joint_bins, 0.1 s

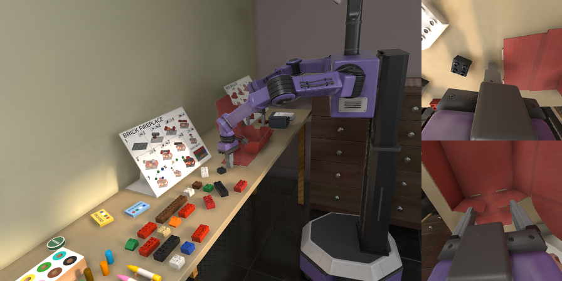R joints 87 34 81 94 -67 -94 4, 517 -115 84, 3 0 -100, 99 -10 3, 79. L joints 99 40 49 79 -56 -67 28, 563 289 12, 1 0 -100, -38 -92 0, 0. Torso joints 739. Base. Camera 167 1484 624, 35 -87 -36, -94 -33 -10

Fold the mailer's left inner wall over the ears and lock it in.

128 128 128 128 128 128 128 217 130 126 126 131 127 130 134 0 128 128 128 128
